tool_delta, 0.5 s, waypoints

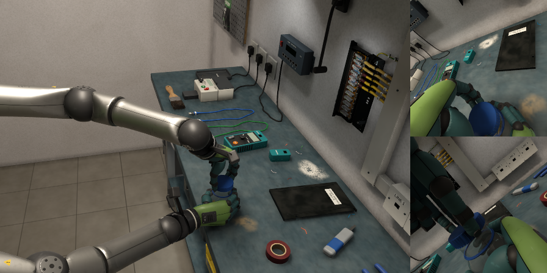R 80 727 812, 30 15 94, 95 -13 -28, 34, tips 15 15 123, 21 67 124, 4 61 125, -13 66 121, -28 88 110. L 69 666 786, 1 100 -1, -64 0 -77, 49, tips 13 -15 124, 24 -78 125, 8 -78 125, -10 -43 56, -22 -42 51. Camera 784, 2 55 83, 100 -3 0

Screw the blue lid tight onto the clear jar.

R500500500499499500485t499523496i500486497m500490496r501493498l500501500 L500500514500500501486t505458486i498523495m499522493r500500500l500500500
